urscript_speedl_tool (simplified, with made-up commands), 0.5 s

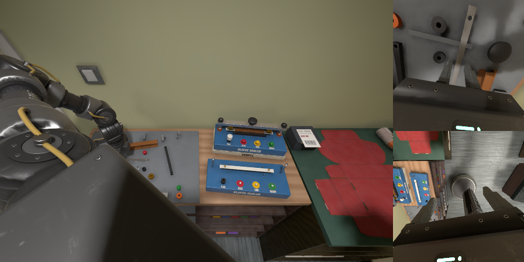R 427 235 -16, 0 100 0, 23 0 -97, 110. L -353 717 456, -6 100 0, 0 0 100, 29. Head 40 49. Camera 1600, 0 75 66, 100 0 0

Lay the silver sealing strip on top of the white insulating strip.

right: speedl(in_tool([0.000, 0.000, 0.000, 0.00, 0.00, 0.00]), a=5)
right: rq_move(0)
left: speedl(in_tool([0.000, 0.000, 0.012, 0.00, 0.00, -0.01]), a=5)
left: rq_move(188)
set_head([0.00, 0.00])
